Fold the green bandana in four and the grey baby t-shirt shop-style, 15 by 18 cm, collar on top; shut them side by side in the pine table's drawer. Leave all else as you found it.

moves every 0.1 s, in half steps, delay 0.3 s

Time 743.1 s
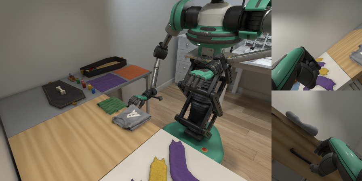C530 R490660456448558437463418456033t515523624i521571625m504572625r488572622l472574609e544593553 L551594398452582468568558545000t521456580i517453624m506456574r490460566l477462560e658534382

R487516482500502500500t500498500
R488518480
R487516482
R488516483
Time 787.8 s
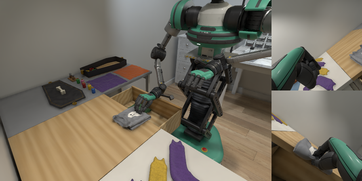C530 R499641426446566448453425453003t515536626i522552626m504555626r487553624l472549609e538593541 L552594398452582468568558545000t521456580i517453624m506456574r490460566l477462560e658534382

hold
hold
R499506501
hold
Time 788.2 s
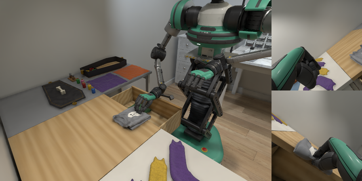C530 R499641426446566448453425453001t514536626i520551626m504553626r487552623l472549609e538593541 L552594398452582468568558545000t521456580i517453624m506456574r490460566l477462560e658534382

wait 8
R500502500
R501498501501500496500e492496503
R501492504503500494500
R501484504506500494500
R504478504506500494500
R506472506506500494500
R506472506506500494500
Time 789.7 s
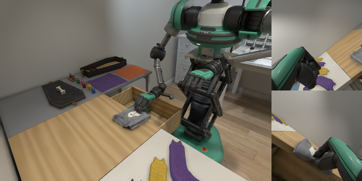C530 R499640427447568449452426453001t514536626i520551626m504552626r488549622l472549609e536592542 L552594398452582468568558545000t521456580i517453624m506456574r490460566l477462560e658534382

R506470506507500493500
R506472506508500491500
R506472506510500490500
R507472507510502490500
